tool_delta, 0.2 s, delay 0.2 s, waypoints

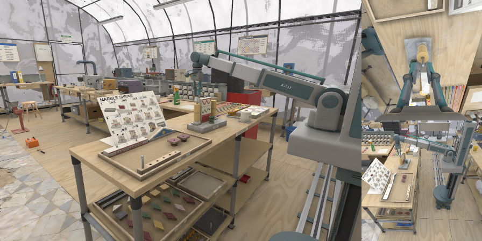R 108 172 1304, 0 100 0, -70 0 72, 22. Base. Camera 1294, 0 27 96, 100 0 0

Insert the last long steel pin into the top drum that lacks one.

R589465498500500488503 B500499500
